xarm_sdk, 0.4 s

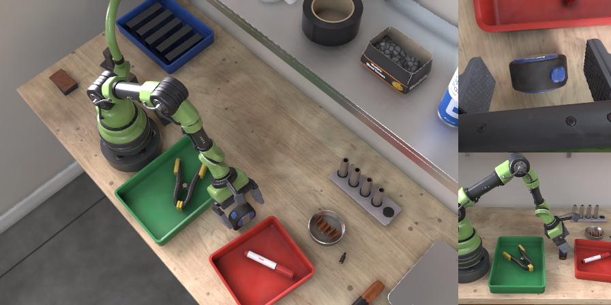R 340 -231 77, 39 -43 -81, -74 -67 0, 94. Camera 430 -748 1290, -10 49 -87, 100 6 -8
arm.set_servo_cartesian([339.7, -230.8, 77.1, 179.8, -35.5, -47.9])
arm.set_gripper_position(846)

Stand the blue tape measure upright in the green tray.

arm.set_servo_cartesian([338.9, -230.3, 40.4, 179.9, -36.0, -49.4])
